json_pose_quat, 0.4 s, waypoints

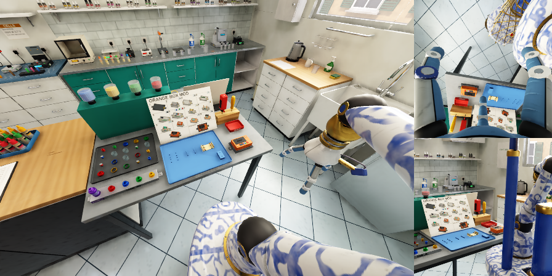R 239 -218 281, 0 0 -100, 0 100 0, 142, tips 0 -82 147, 71 41 147, -71 41 147. Base. Camera 19 145 716, 68 -6 -73, -9 -100 0
{"arm": {"position": [0.239, -0.218, 0.281], "rotation": [0.001, 0.000, 1.000, -0.001], "gripper": 0.142, "thumb": [0.000, -0.082, 0.147], "index": [0.071, 0.041, 0.147], "middle": [-0.071, 0.041, 0.147]}, "base": [0.000, 0.000, 0.000]}

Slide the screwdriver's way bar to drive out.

{"arm": {"position": [0.239, -0.219, 0.281], "rotation": [0.000, 0.000, 1.000, 0.000]}, "base": [0.078, -0.078, 0.096]}
